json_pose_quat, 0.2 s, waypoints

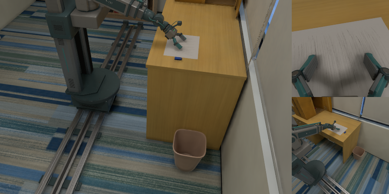R 709 -66 760, 78 -14 -61, -17 -99 0, 96. Base. Camera 716 -1536 1674, -12 71 -70, 98 18 1
{"arm": {"position": [0.709, -0.066, 0.760], "rotation": [0.038, 0.893, -0.077, 0.442], "gripper": 0.096}, "base": [0.000, 0.000, 0.000]}

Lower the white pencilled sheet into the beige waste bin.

{"arm": {"position": [0.709, -0.065, 0.757], "gripper": 0.086}}
